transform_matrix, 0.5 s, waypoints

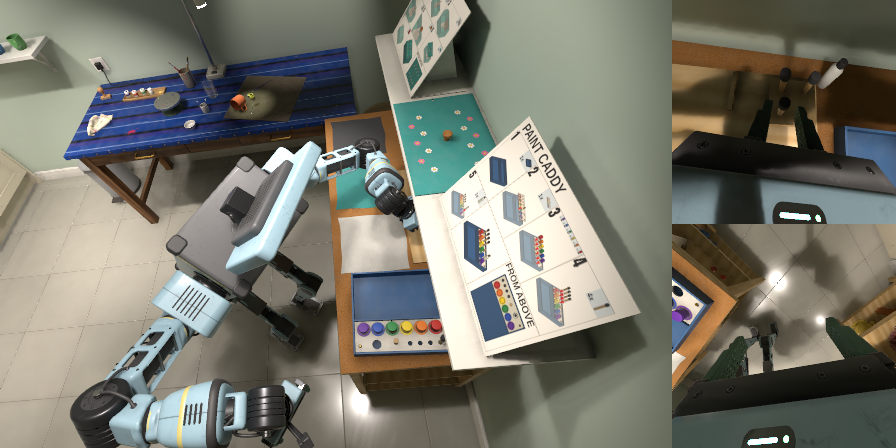R 469 -334 233, 0 0 -100, 0 -100 0, 110. L 559 379 116, 63 32 -71, 43 -90 -2, 32. Base. Camera 672 -261 1127, -35 41 -84, 87 48 -12
right matrix: 1.000 0.000 0.001 0.469 0.000 -1.000 0.000 -0.334 0.001 0.000 -1.000 0.233; gripper: 0.110
left matrix: 0.648 0.433 0.626 0.559 0.294 -0.901 0.319 0.379 0.702 -0.022 -0.712 0.116; gripper: 0.032
base: 0.000 0.000 0.000

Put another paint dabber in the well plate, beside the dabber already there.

left matrix: 0.649 0.433 0.626 0.567 0.294 -0.901 0.319 0.383 0.702 -0.023 -0.712 0.107
